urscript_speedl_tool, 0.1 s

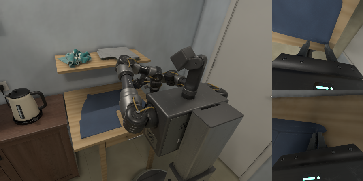R -48 796 1226, -53 69 49, 67 0 74, 7. L 183 719 909, 3 100 -2, 88 -2 48, 50. Base. Camera 1623, 4 54 84, 100 -7 0

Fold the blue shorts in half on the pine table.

speedl(in_tool([0.000, 0.000, 0.000, 0.00, 0.00, 0.00]), a=5) # right
rq_move(236) # right
speedl(in_tool([-0.002, 0.058, 0.062, 0.07, 0.05, 0.06]), a=5) # left
rq_move(139) # left
set_base([0.000, 0.000, 0.00])
